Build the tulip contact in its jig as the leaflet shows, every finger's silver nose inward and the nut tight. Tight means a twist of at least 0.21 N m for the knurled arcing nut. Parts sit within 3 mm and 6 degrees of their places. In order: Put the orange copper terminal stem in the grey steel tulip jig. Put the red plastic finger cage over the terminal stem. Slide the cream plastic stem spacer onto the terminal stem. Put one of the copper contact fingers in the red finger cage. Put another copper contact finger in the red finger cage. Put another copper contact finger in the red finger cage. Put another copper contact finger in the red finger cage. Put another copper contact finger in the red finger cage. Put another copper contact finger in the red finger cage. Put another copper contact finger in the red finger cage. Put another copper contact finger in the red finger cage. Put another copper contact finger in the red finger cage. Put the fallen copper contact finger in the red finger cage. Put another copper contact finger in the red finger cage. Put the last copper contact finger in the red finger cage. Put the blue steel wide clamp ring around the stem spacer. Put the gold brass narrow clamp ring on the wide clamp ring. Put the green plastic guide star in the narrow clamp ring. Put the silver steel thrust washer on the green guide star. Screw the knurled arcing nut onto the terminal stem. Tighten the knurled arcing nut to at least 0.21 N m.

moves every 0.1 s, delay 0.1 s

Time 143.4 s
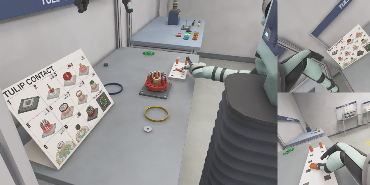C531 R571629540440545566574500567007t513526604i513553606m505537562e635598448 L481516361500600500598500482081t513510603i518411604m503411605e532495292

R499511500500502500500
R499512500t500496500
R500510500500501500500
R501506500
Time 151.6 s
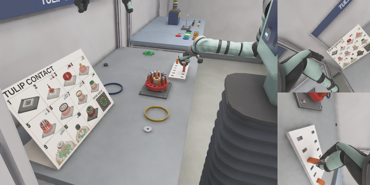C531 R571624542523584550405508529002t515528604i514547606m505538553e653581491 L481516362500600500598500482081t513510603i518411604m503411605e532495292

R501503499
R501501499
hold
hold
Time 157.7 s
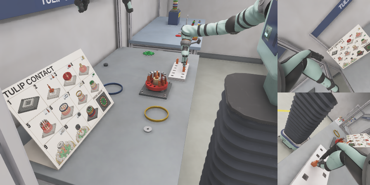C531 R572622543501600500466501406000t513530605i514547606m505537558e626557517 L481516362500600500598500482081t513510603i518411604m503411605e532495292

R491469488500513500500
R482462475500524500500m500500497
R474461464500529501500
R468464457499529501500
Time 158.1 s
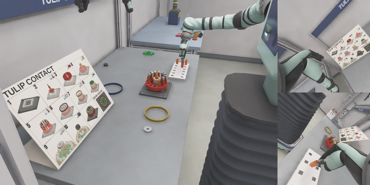C531 R564608534502600502440502420000t513530605i514547605m505537555e638550519 L481515362500600500598500482081t513510603i518411604m503411605e532495292

R465468453499529501500m500500498
R462471452499530501500
R461475451499530502500
R461478450499529502500t502511497m500501499
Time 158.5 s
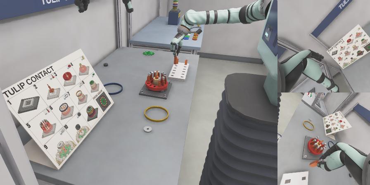C531 R548596513502600501411503455000t512530605i515547605m505537554e638544521 L481516362500600500598500482081t513510603i518411604m503411605e532495292

R462481449499530501500e471506501
R461487449500531501500e460522495
R460497449500533502500e450534486
R462509453500534502500e446541476
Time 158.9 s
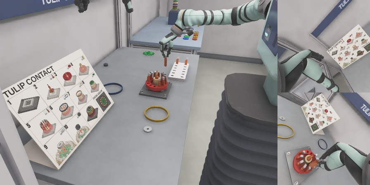C531 R530592492502600500400502500000t513530605i514547606m505538553e621552519 L481516362500600500598500482081t513510603i518411604m503411605e532495292

R473527466501528502500e462541472
R486542481501519502500
R496541492501510501500
R501532498
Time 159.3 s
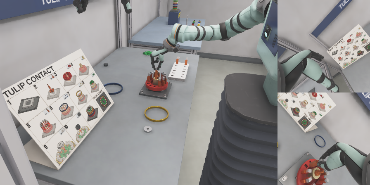C531 R522607482501600500405501530000t513531605i514547606m505538553e611567509 L480516361500600500598500482081t513510603i518411604m503411605e532495292

R502518500
R501506500500500501500
hold
hold
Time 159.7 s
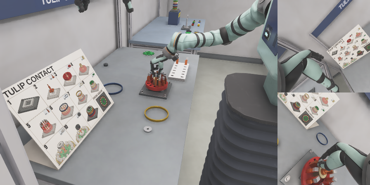C531 R522613482500600500405501530000t513531605i514547606m505538553e612569507 L481515362500600500598500482081t513510603i518411604m503411605e532495292

hold
hold
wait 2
R501499500500501500500
R499500500501505501500
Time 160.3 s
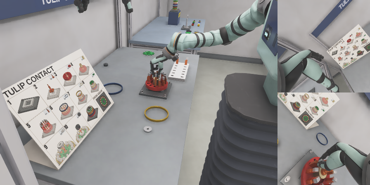C531 R522613482500600500405500531000t513531605i514547606m505538553e612569507 L481516361500600500598500482081t513510603i518411604m503411605e532495292

R498501500502508502500
R499502499502506501500t503511496
R501503499
R501503500
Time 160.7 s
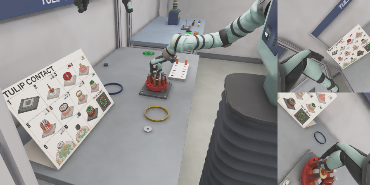C531 R521614482499600502408498538000t513531605i514547606m505538553e611572505 L481516361500600500598500482081t513510603i518411604m503411605e532495292

R501503500
R502503500
R501503500
R501503500
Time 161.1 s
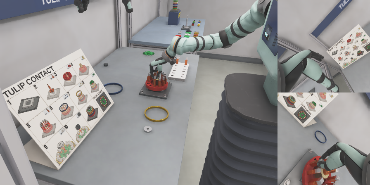C531 R521616482499600502408498539000t514531605i514547606m505538553e611572504 L481516362500600500598500482081t513510603i518411604m503411605e532495292

R501503500
hold
R501499500
hold
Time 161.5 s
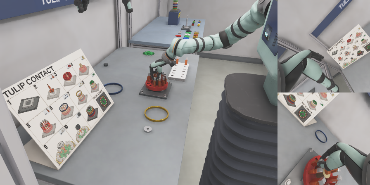C531 R521618482499600502408498538000t514531605i514547606m505538553e611573504 L481516361500600500598500482081t513510603i518411604m503411605e532495292

hold
Rt501505498i500495498
Rt500499500i500499500
Ri500501500
Rt500499500i500502500
Rt500498500i500502500
Rt500497500i500503500
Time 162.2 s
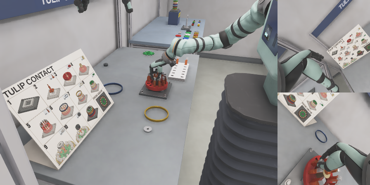C531 R521618482499600502408498538003t513528605i514550606m505538553e611573504 L481516361500600500598500482081t513510603i518411604m503411605e532495292

Rt500496500i500504500
Rt500498500i499503500m500499503
Rm500498503
Rm500499504
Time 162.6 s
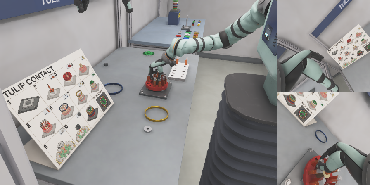C531 R521618482499600502408498538007t513526605i514553606m505537555e611573504 L481516361500600500598500482081t513510603i518411604m503411605e532495292

R502492500500501500500m500500502
R502481502500503500500
R506474512500509500500m500500502
R515472528500518500500m500499503
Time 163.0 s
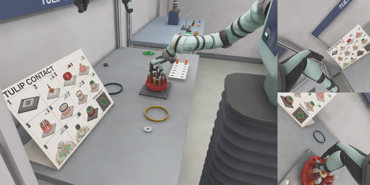C531 R522611485499600502411498545007t513525605i513553606m505537557e611572505 L481516361500600500598500482081t513510603i518411604m503411605e532495292

R522476541499523500500m500499503e515491511
R525483549500524500500t499500500m500499503e519489513
R527488553500523499500m500500502
R528493554500522499500
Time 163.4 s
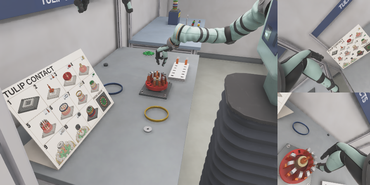C531 R533603505500600501431499573006t513525605i513553606m505535561e620567510 L481516361500600500598500482081t513510603i518411604m503411605e532495292

R528496554500522500500m500501501
R528498554500521500500m500501501
R528500554501521499500m500501501
R528502554501521499500
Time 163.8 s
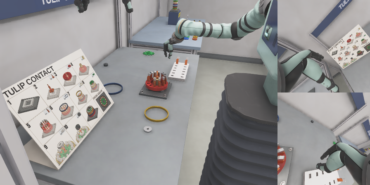C531 R545602528501600501458500591007t512525605i513553606m505536562e630563513 L481516362500600500598500482081t513510603i518411604m503411605e532495292

R528503554501521500500e512490506
R528505554500521500500e508491505
R528508554500522500500e504495503
R527511553501522500500e499497501
